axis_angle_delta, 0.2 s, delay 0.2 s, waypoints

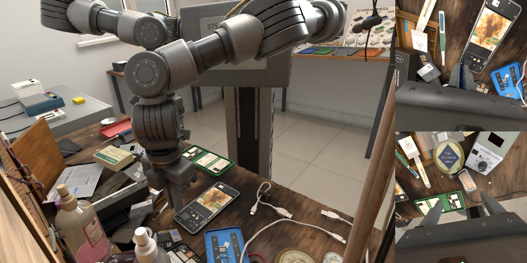R 370 -140 92, 0 0 -100, -41 -91 0, 88. L 589 -20 44, 0 0 -100, 26 97 0, 8. Base. Camera 912 215 425, -80 -39 -47, -38 92 -11

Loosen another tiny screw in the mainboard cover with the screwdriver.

right position: 0.1 0.1 0.0; rotation: 0.01 0.19 0.98 0.8
left position: -0.1 0.2 0.0; rotation: -0.05 -0.69 -0.72 0.1; gripper: 0.0
base: 0.0 0.0 0.0
